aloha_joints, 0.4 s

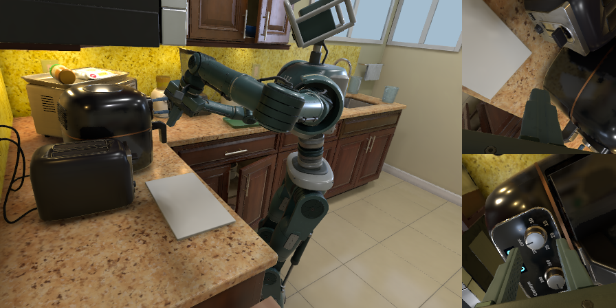R joints 39 24 -33 84 -93 23 -124, 653 -69 207, 71 71 1, -13 15 -98, 41. L joints 118 68 -103 119 -92 72 -56, 471 261 262, 47 -14 -87, 83 -28 49, 0. Torso joints 488. Base. Camera 215 1058 549, 7 -90 -42, -99 -11 8
[2.052, 1.185, -1.801, 2.083, -1.605, 1.255, -0.974, 0.00, 0.675, 0.417, -0.578, 1.474, -1.626, 0.394, -2.160, 0.37, 0.488, 0.000, 0.000, 0.000]

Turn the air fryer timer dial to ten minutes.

[2.052, 1.185, -1.801, 2.083, -1.605, 1.255, -0.974, 0.00, 0.726, 0.355, -0.593, 1.385, -1.618, 0.393, -2.197, 0.37, 0.488, 0.000, 0.000, 0.000]
